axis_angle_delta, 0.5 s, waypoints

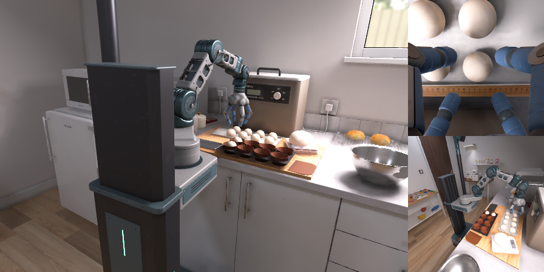R 644 9 933, -1 0 -100, 76 66 -1, 68, tips 0 -43 157, 43 0 157, 0 43 157, -44 0 157. Base. Camera -632 -446 1281, 85 43 -31, 46 -89 2

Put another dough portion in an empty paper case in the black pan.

position: 0.5 0.2 -0.7; rotation: 0.35 -0.93 0.12 0.5; gripper: 6.1; thumb: 0.0 0.5 0.0; index: -0.5 0.0 0.0; middle: 0.0 -0.5 0.0; ring: 0.5 0.0 0.0
base: 0.0 0.0 0.0
